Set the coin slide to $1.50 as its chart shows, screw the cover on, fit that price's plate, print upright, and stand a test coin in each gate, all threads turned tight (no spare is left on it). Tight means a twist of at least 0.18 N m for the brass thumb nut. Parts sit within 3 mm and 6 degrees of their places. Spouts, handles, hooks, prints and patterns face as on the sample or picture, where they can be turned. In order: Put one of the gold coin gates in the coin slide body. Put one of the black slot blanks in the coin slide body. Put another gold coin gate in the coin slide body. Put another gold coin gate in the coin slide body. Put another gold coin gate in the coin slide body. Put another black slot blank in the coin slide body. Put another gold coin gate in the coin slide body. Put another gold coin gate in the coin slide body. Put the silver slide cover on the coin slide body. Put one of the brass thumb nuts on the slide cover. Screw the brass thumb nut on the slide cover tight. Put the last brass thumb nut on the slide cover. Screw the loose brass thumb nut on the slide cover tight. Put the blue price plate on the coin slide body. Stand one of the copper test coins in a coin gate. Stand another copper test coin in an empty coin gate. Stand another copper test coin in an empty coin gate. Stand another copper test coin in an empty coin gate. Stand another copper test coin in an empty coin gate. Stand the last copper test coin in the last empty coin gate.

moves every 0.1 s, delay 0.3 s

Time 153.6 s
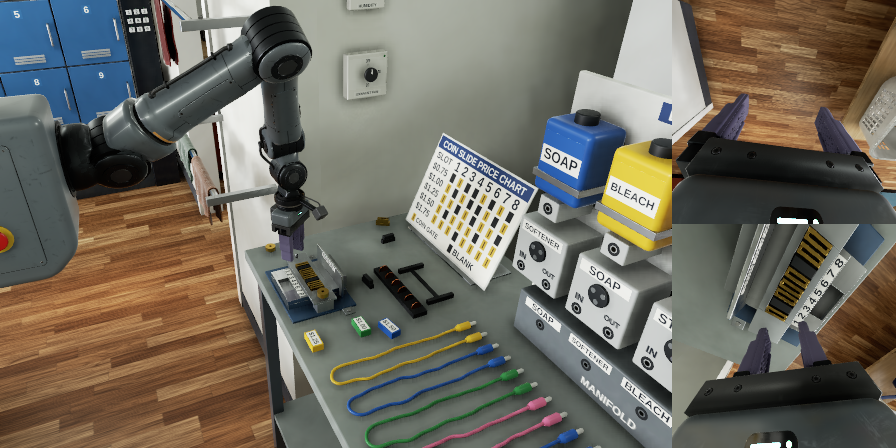C531 R468681522500600500464500407041e474550477 L280692566500600500407500463094e285658478

R479510535500483500500
R480510533500483500500
R483510528500486500500
R488511521500490500500
R493510512500494500500
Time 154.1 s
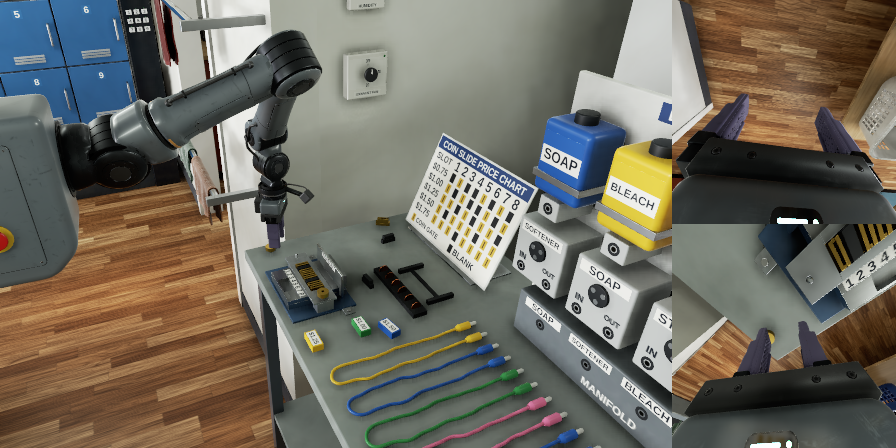C531 R456685541500600500497500400041e477563492 L280692566500600500407500463094e285658478

R497506504
R500503501 L500500500
R501501500501500500500
hold
hold
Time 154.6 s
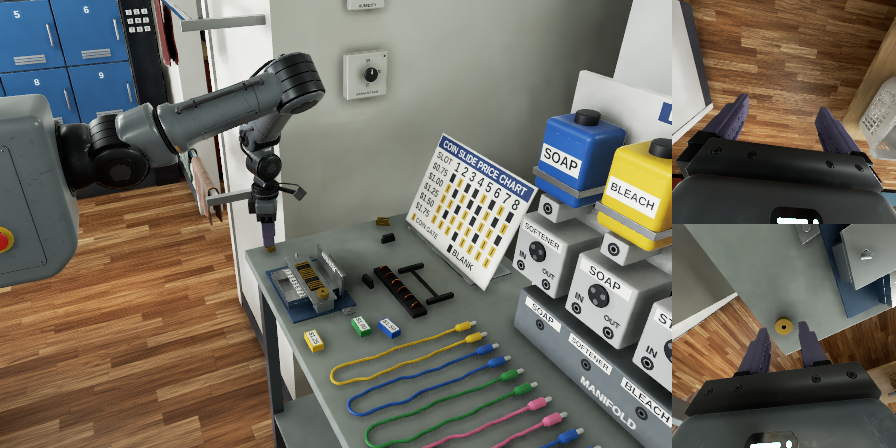C531 R453689547500600499507499400041e478571497 L280692566500600500407500463094e285658478

hold
R500502500
R500506500
R500510500
R499512500
R499512500
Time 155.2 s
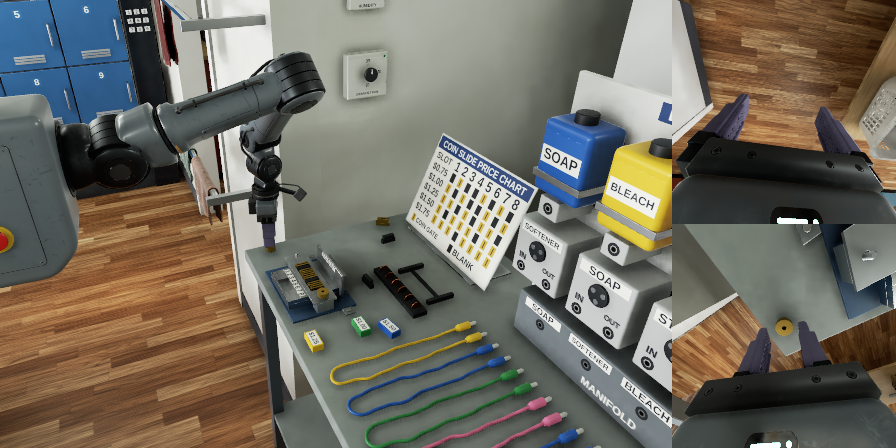C531 R453690547500600500507500400041e478572497 L280692566500600500407500463094e285658478

R500509500500500499460
R500505500
R500502500
R500501500
hold
